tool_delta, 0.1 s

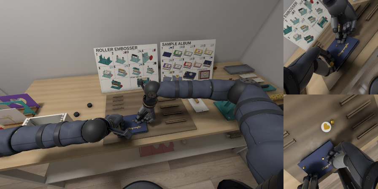R -21 527 319, -63 70 -33, 62 72 32, 0, tips 16 41 124, 24 50 125, 5 46 123, -9 41 61, -21 40 55. L -111 527 266, 1 100 0, -20 0 -98, 16, tips 15 -31 125, 24 -62 125, 7 -62 126, -10 -40 66, -21 -40 59. Base. Head -10 46. Camera 575, 0 72 70, 100 0 0

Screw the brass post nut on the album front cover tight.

R500502502500500500500t500503500i499498500m500504502r500500500l500500500 L500499500500499455498t500501500i500505500m500499500r500500499l500500500 B500500500
